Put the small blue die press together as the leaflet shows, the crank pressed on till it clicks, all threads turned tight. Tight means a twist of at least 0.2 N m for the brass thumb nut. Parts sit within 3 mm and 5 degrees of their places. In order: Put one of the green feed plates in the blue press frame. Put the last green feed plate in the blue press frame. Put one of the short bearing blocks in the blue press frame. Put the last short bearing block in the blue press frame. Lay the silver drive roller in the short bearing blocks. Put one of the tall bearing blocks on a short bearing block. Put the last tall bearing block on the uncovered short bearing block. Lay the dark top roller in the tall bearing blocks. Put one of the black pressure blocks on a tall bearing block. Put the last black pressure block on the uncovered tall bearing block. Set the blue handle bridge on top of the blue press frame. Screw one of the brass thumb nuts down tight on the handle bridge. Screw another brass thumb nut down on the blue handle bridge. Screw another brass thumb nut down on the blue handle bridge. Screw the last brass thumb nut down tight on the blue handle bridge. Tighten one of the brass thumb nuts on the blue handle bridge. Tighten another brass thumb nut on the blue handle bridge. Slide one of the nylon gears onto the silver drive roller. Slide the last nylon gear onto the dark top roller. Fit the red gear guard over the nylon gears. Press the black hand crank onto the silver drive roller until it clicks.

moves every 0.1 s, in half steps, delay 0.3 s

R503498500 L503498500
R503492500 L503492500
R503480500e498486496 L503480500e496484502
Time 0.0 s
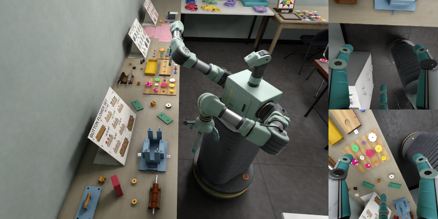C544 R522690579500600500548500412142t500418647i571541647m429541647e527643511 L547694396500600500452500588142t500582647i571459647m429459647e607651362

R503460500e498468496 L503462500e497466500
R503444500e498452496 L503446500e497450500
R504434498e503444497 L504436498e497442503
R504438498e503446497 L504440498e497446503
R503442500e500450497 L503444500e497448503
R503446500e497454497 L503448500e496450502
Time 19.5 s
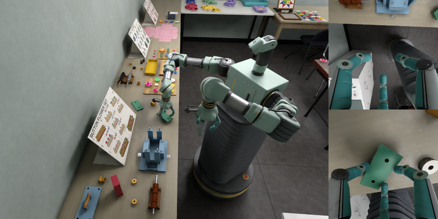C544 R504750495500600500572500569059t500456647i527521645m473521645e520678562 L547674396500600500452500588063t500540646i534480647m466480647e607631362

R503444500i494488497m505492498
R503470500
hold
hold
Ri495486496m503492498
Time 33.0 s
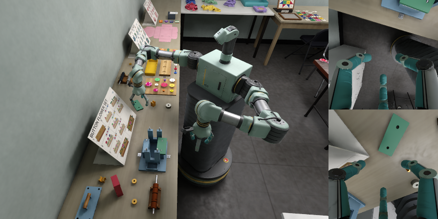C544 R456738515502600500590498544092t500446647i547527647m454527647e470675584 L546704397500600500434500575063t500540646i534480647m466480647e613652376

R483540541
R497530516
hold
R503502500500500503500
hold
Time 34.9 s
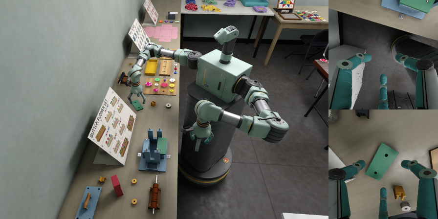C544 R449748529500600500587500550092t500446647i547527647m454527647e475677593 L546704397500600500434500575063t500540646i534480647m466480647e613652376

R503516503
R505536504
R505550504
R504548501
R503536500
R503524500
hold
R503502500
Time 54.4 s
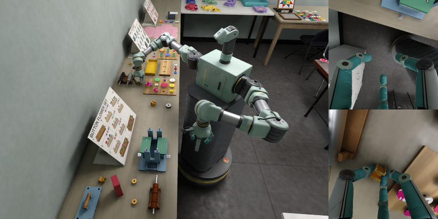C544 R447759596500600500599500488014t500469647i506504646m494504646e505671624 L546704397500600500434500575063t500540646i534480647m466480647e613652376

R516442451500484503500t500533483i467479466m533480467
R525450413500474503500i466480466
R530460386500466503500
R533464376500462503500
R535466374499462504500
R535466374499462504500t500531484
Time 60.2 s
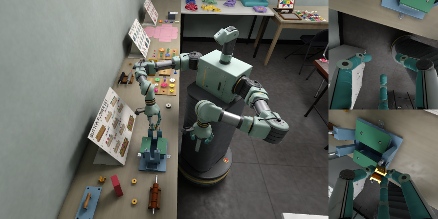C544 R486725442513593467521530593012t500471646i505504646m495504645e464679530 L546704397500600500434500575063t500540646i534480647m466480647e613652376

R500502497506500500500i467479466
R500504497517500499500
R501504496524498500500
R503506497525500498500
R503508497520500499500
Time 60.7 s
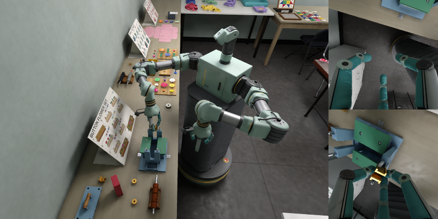C544 R486726441514594469521528594012t500471646i505505646m495505645e464678527 L546704397500600500434500575063t500540646i534480647m466480647e613652376

hold
R502510501
hold
R500510503503500500500
hold
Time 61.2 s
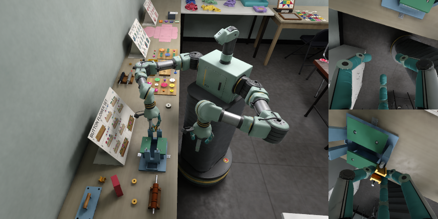C544 R486726441514597481521515597012t500472645i505505646m495505645e466674521 L546704397500600500434500575063t500540646i534480647m466480647e613652376

hold
R502506504498500499500
R503502505493500499500
R502498507487500500500
R502494507486500501500
R503490508486500501500
R503486508486500501500
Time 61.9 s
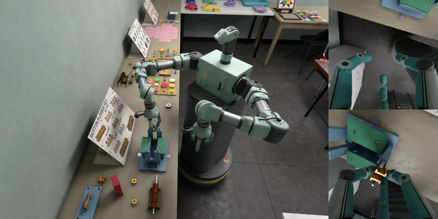C544 R486726441514597479521518596012t500471645i505505646m495505645e465675523 L546704397500600500434500575063t500540646i534480647m466480647e613652376

R503486508486500501500
R502488507489500501500
hold
hold
R502496501498500499500
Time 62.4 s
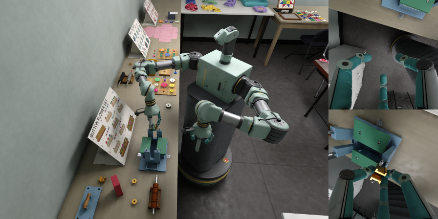C544 R486724442513594469521528594012t500471645i505505646m495505645e464678529 L546704397500600500434500575063t500540646i534480647m466480647e613652376

hold
hold
hold
hold
hold
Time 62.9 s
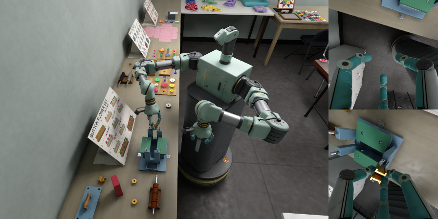C544 R486723442514593467521530593012t500471645i505505646m495505645e464678530 L546704397500600500434500575063t500540646i534480647m466480647e613652376

R502502501
R500508500500502500500
R502510501
R502508501
R501502498
R501500496
R501500496503500500500
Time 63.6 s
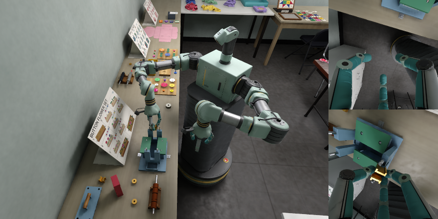C544 R486725442514593467522530593012t500471645i505505646m495505645e464679530 L546704397500600500434500575063t500540646i534480647m466480647e613652376

R501502496506500500500
R501502496516500500500
R501504496524500500500
R501506496525500498500
R501510498520500499500
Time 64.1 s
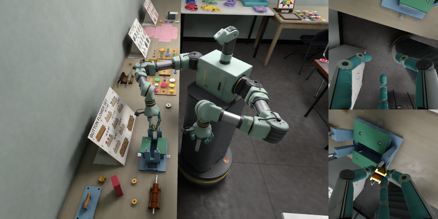C544 R486726441514594469522528594012t500472645i505505646m495505645e465678527 L546704397500600500434500575063t500540646i534480647m466480647e613652376

R500510500511500499500
R502510501
hold
R502510501503500500500
hold
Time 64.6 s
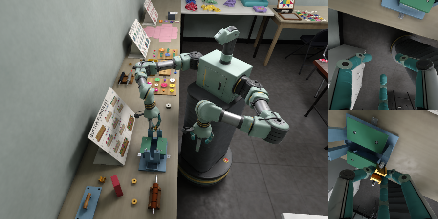C544 R486726441514597482522515596012t500471645i505505646m495505645e466674521 L546704397500600500434500575063t500540646i534480647m466480647e613652376

hold
R502506504497500500500
R502502504492500501500
R502498507487500500500
R502494507484500500500
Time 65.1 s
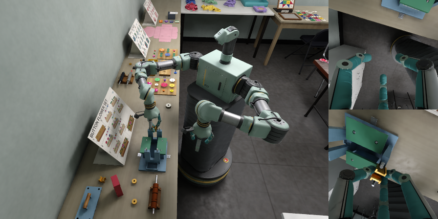C544 R486726441514597483522514597012t500471645i505505646m495505645e466674520 L546704397500600500434500575063t500540646i534480647m466480647e613652376

R502490507484500500500
R502486507483502501500
R502486507486500501500
R502488507489500501500
R502492504492500501500
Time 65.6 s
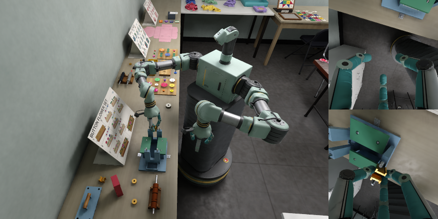C544 R486725441514595473522524595012t500471645i505505646m495505645e465677527 L546704397500600500434500575063t500540646i534480647m466480647e613652376

hold
hold
hold
hold
hold
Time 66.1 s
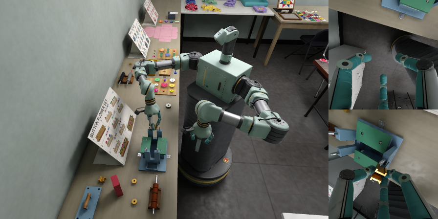C544 R486724442514593466522530593012t500471645i505505646m495505645e464678530 L546704397500600500434500575063t500540646i534480647m466480647e613652376

hold
R502496501506496508500
R504496501514492515500
R506494500519488521500
R504494498519486521500
R504494498517488520500
R503496500513492516500
R503500503508496509500
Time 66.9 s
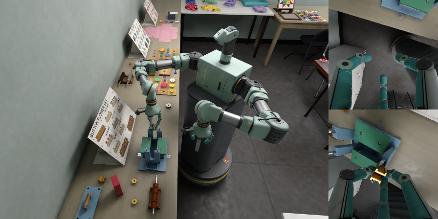C544 R487724442507596474515524596012t500471645i505505646m495505645e465672524 L546704397500600500434500575063t500540646i534480647m466480647e613652376

R502504504503498505500
R500506503
R502506501
R501504498
R501502496
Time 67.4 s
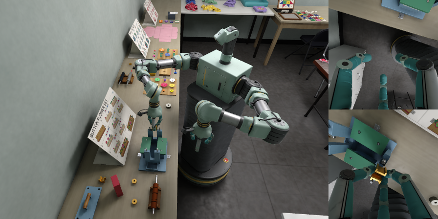C544 R487724442499598482508518598012t500471645i505505646m495505645e466669520 L546704397500600500434500575063t500540646i534480647m466480647e613652376

R501500496503500500500
R503502497506500500500
R501502496515500497500
R501504496523500498500
R501502496524500500500
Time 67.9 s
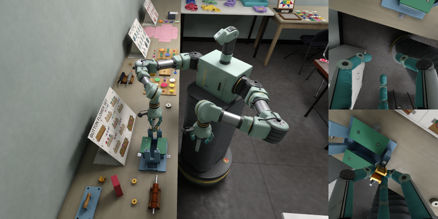C544 R487725441499598483508517598012t500472645i505505646m495505645e467669519 L546704397500600500434500575063t500540646i534480647m466480647e613652376

R501502498518500500500
R500500500511500499500
R502500501
hold
hold
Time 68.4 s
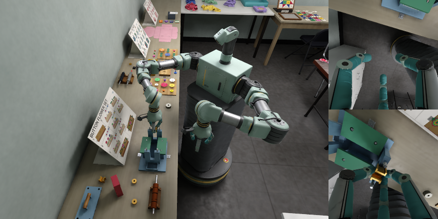C544 R487727441500600497508503600012t500471645i505505646m495505645e470666511 L546704397500600500434500575063t500540646i534480647m466480647e613652376

R500512503
R500528503
R500542503
R502546501
R502546501
